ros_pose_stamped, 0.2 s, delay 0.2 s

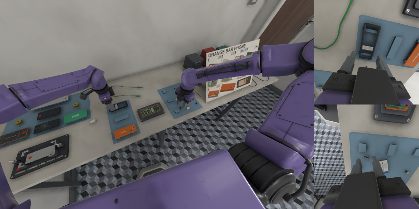R 433 -274 890, 0 0 -100, 92 39 0, 33. L 550 133 903, 0 -1 -100, -99 -13 1, 62. Base. Head -17 54. Camera 120 -21 1412, 56 -17 -81, -29 -96 0
right_pose: {position: {x: 0.4329, y: -0.2739, z: 0.8903}, orientation: {x: -0.554, y: -0.833, z: 0.000, w: 0.001}}
right_gripper: {position: 0.0334}
left_pose: {position: {x: 0.5501, y: 0.1330, z: 0.9026}, orientation: {x: 0.751, y: -0.661, z: 0.000, w: 0.004}}
left_gripper: {position: 0.0625}
base: {forward: 0.0000, left: 0.0000, turn_left: 0.000}
head: {pan: -0.299, tilt: 0.950}

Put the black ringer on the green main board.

right_pose: {position: {x: 0.4328, y: -0.2743, z: 0.8852}, orientation: {x: -0.561, y: -0.828, z: 0.000, w: 0.001}}
right_gripper: {position: 0.0224}
left_pose: {position: {x: 0.5499, y: 0.1326, z: 0.9028}, orientation: {x: 0.750, y: -0.662, z: 0.002, w: 0.002}}
base: {forward: 0.0002, left: 0.0000, turn_left: 0.000}
